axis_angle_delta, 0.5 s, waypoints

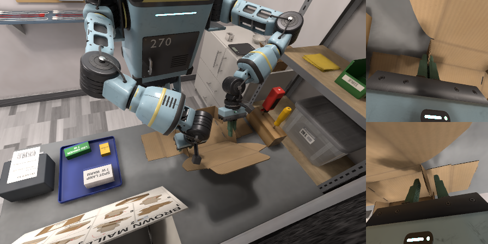R 481 -99 60, -26 3 -97, -9 -100 -1, 34. L 496 124 58, 49 -6 -87, -10 -100 1, 2. Base. Camera 793 -343 673, -53 37 -76, 44 89 12

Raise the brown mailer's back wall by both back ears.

right position: 0.0 0.0 0.0; rotation: 0.43 -0.76 -0.48 0.1; gripper: 0.0
left position: 0.1 0.0 -0.3; rotation: 0.82 -0.10 0.56 0.2; gripper: 0.0
base: 0.0 0.0 0.0
